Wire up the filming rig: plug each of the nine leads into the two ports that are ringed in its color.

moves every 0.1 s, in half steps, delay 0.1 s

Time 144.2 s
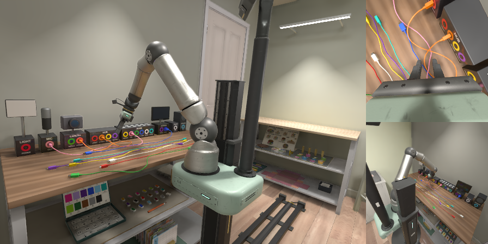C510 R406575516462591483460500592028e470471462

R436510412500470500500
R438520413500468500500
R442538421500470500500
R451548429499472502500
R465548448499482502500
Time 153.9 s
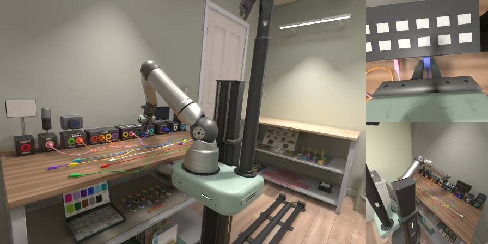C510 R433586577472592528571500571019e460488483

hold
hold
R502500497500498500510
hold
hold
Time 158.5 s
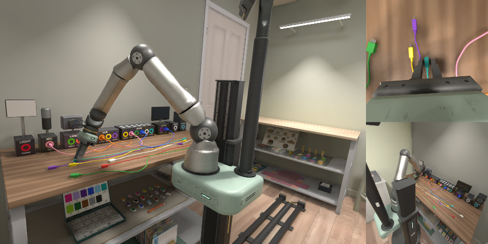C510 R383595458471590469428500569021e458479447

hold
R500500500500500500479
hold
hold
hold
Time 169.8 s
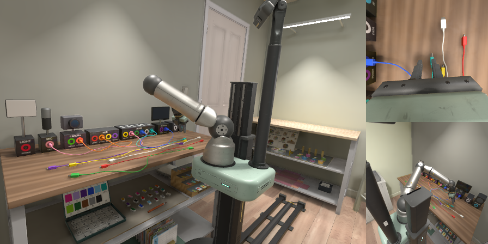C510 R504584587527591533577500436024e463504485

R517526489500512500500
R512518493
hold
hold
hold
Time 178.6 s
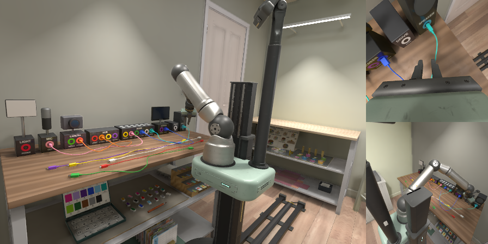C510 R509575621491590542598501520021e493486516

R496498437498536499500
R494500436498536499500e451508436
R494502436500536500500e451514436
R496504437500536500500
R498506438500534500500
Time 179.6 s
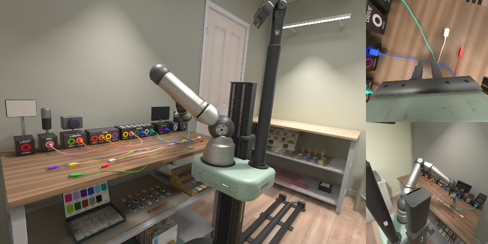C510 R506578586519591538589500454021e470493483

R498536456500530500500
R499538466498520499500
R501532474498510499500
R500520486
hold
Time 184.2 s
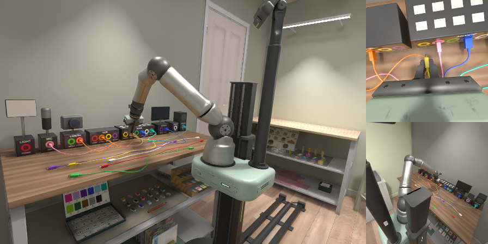C510 R417584550471591530572500569011e473488462

R492508509
R499500502499500502500
hold
hold
hold
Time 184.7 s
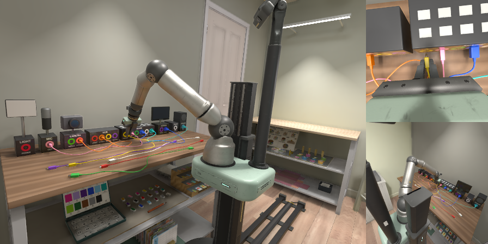C510 R414587552470590530570500571011e471490466

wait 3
R498500503
R497498505
R493500507
R491500511
R487500513
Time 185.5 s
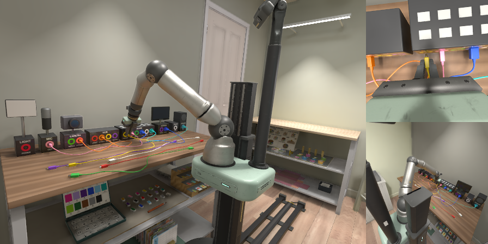C510 R413586553470591530570500571011e470490466

R484500513
R481500518
R481500518
R482500517
hold
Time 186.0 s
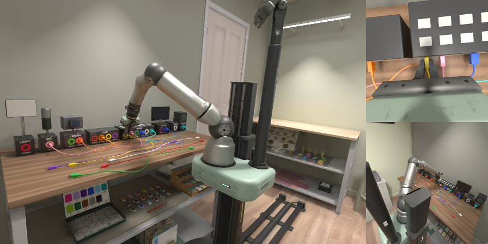C510 R411586555471591528570500571011e468493468

R494500506
R501500498
R502500497
hold
hold
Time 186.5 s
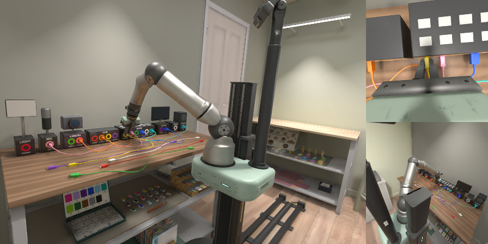C510 R411587555469590530570500571011e469492468

R502500497498500499510
hold
hold
hold
R503490495
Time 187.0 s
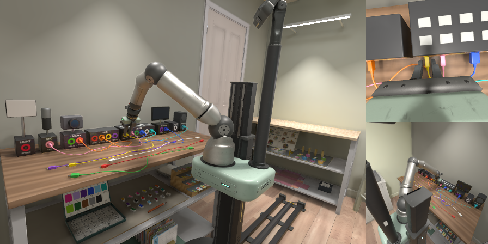C510 R411587555470591529570500571021e469492468

R512470486500498500500
R512458467500490500500e526466472
R505456446500478500500
R495466427501468498500
R489476418501464498500
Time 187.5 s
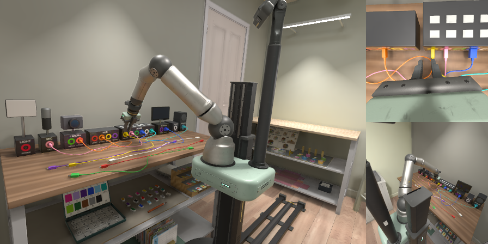C510 R413578546466591526561500579021e475485463

R481488410500464500500
R476494410500464500500
R473498410500464500500
R473500410500464500500e518486483
R473498410498464499500e516490484
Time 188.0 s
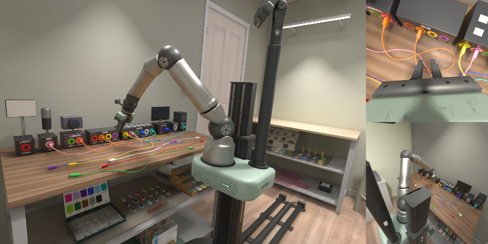C510 R407575521460591514531499595021e484476458

R473498410498462499500e513492487
R472500412500462500500
R473500410500464500500
R473500410500464500500
R475500411499464502500
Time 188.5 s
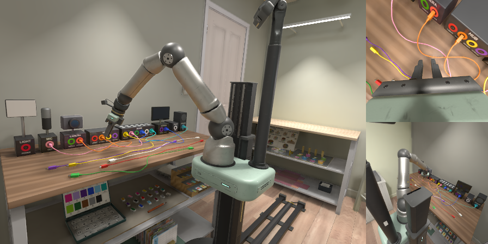C510 R400575496458591499496499600021e488474454

R475500411497464501500
R473498410498464499500
R473502410500462500500e491512482
R473506410500462500500
R475512411500464500500
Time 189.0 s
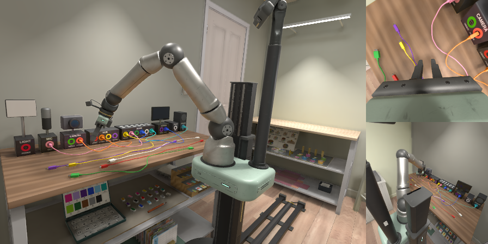C510 R393575472461591484462500592021e487475451

R474518416500464500500
R477530420500464500500
R481542427499466502500
R486546442499474502500
R491542460500484500500
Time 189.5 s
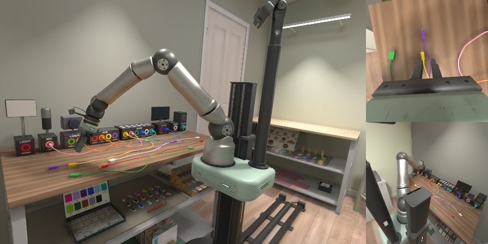C510 R387583450468591472434500575021e481481447

R495530475
R497514491
hold
hold
hold
R501514498
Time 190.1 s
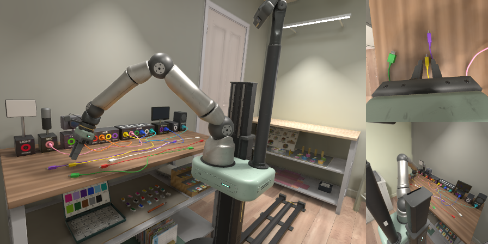C510 R385588446470591471430500572021e477486446

R501528496
R499530497
R500524500e491512496
R500516500e493508496
R500508500e496504499
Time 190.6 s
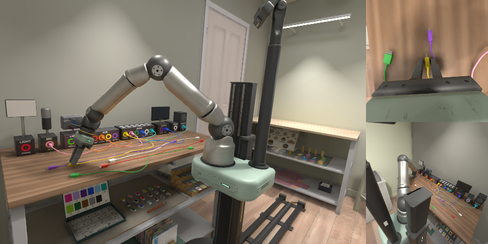C510 R385594445470591471430500572021e475488446

Re499502502
hold
R500500500498500499479
hold
R500502500500500500500
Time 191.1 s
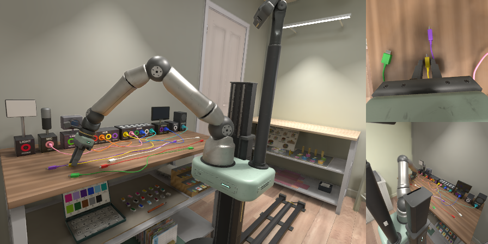C510 R385595445470591471430500572011e474489446

hold
R500498500
R501478498500502500500
R503456502500506500500
R507444514500516500500
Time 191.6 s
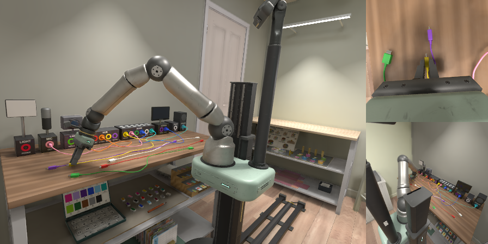C510 R385593445470591471431500572011e475488446

R508444527500526500500
R512454547500534500500
R515468560500536500500
R517480572500536500500e520482499
R515488575500536500500
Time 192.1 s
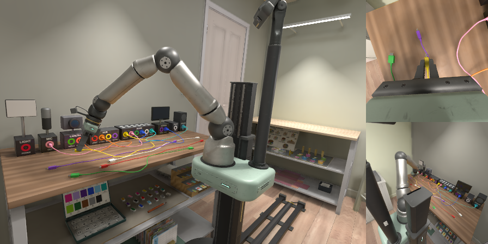C510 R388580455463591479451500587011e484479446

R515494575500536500500
R515498575501538498500
R517498576501538498500
R515500575500536500500
R517500576500536500500
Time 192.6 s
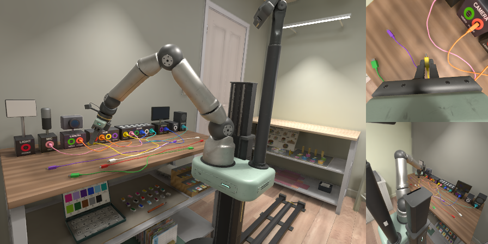C510 R393579475459591493484500599011e486477446

R515500575502536501500
R515500575503536499500
R517498576501536498500e487512494
R515498575500536500500e484514494
R513500574500536500500e481516497
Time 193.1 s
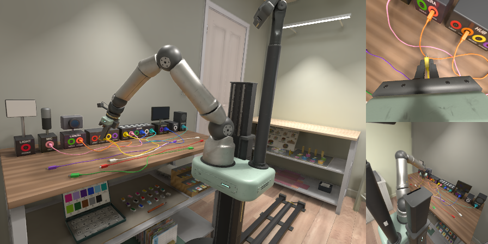C510 R397578496459591508519500598011e484478447

R512504575500536500500e477522499
R508506575500536500500
R502510576500538500500
R496514574502538501500
R486522568502534501500
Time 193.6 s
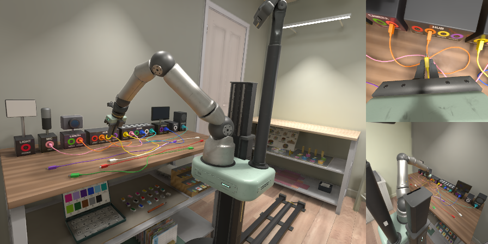C510 R400579517464591521551500586011e477485447

R478526558500530500500
R476530544500522500500
R477526531500510500500
R484514516
R494504506500500500500
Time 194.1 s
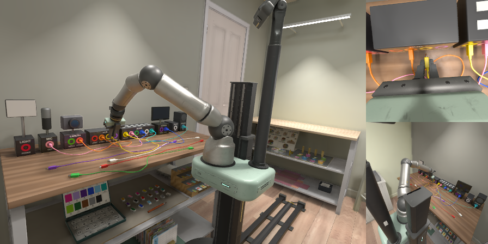C510 R395586531470591529570500571011e467498451

hold
hold
hold
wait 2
R501498498
hold
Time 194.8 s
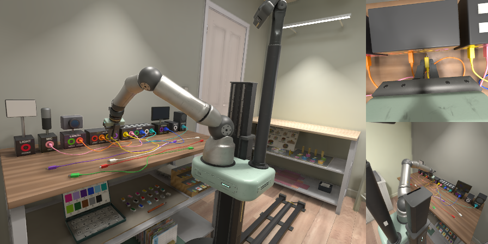C510 R394587532470591529570500571011e466499451

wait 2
R497500501
R495500504
R493500507
R490500508
R487500513
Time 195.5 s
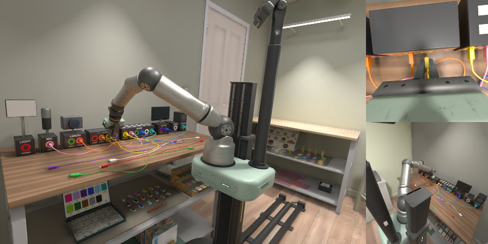C510 R393587532470591529570500571011e466499452

R484500516
R479500520
R479500517502500504500
R484500513
hold
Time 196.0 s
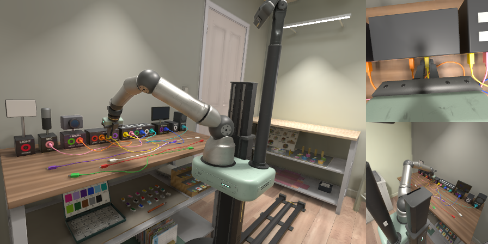C510 R391586535472592528571500571011e464502455

R492500504
R499500497e503498488
R501500496e503498488
hold
hold
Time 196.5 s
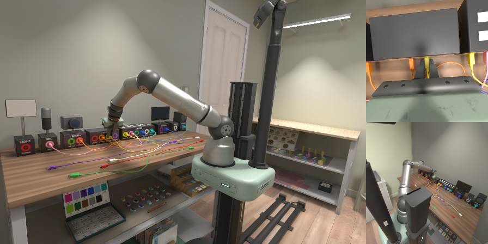C510 R391587535470591530571500571011e464501453

hold
R502500497500500500510
hold
hold
hold
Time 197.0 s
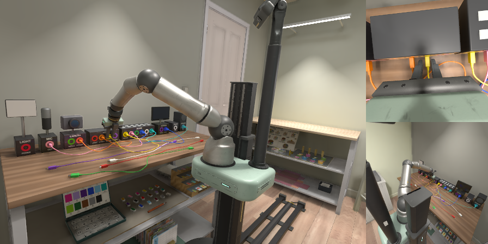C510 R391587534470590530570500571021e464501453

R503490495500498500500
R509470487
R511458469500490500500
R507460450498478499500
R500466435500468500503
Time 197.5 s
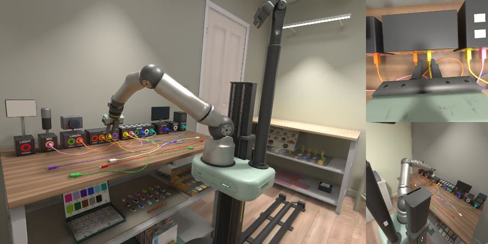C510 R393580529468590528566500575021e468496451

R492476425500466500500
R486486421501464498500
R479494419501462498500e520480484
R479496419500464500500e518484488
R478498418498464499500e516486491
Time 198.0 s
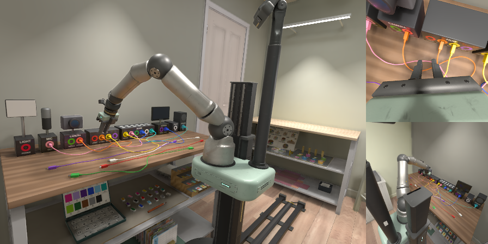C510 R389575508461591516537499593024e476486446

R478500418498464499500e512488496
R478500418500464500500e511490495
R478498418499464502500e508494496
R477498420500464500500
R477500420500464500500
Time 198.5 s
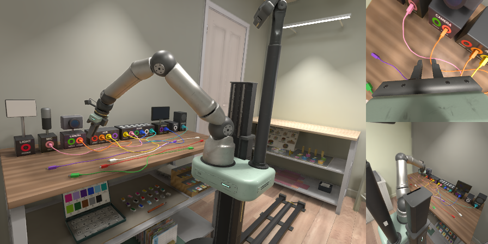C510 R383575486458591502504500600024e479483444

R478500418500464500500
R478498421500464500500
R478500421498464499500
R477504420497464501500
R478508418499464502500
